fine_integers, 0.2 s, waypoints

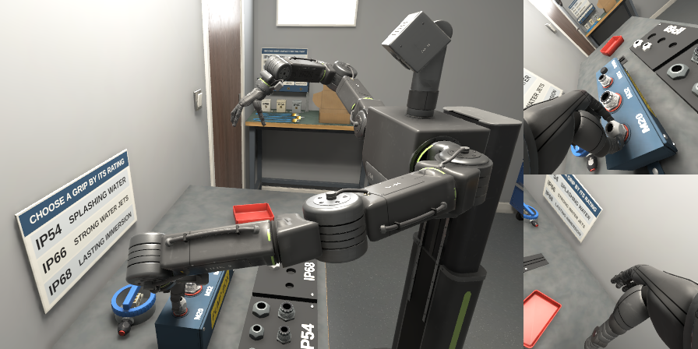R 447 -352 315, 0 0 -100, 100 0 0, 81, tips 13 -10 103, 18 89 104, 3 90 105, -11 90 102, -24 88 86. L 626 230 91, -1 0 -100, 6 100 0, 13, tips 12 -22 104, 12 -58 105, 6 -38 52, -9 -36 47, -19 -35 42. Base. Camera 522 782 590, -10 -92 -38, -99 10 1
44651,-35191,31454,-22201,-22198,10,8060,1254,-1035,10329,1775,8899,10427,331,8962,10528,-1055,8990,10218,-2367,8784,8576,62639,22960,9099,-957,-31347,30,1344,1171,-2184,10423,1230,-5792,10532,584,-3785,5246,-893,-3570,4694,-1859,-3505,4250,0,0,0

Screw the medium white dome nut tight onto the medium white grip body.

44635,-35130,31509,-22205,-22206,1,8060,1252,-1034,10329,1776,8898,10428,330,8961,10529,-1055,8989,10218,-2368,8783,8577,62756,22942,9121,1280,-31363,-85,1815,1171,-1784,10424,1220,-6035,10537,584,-3585,5846,-893,-3470,4994,-1859,-3405,4550,-17,-23,1
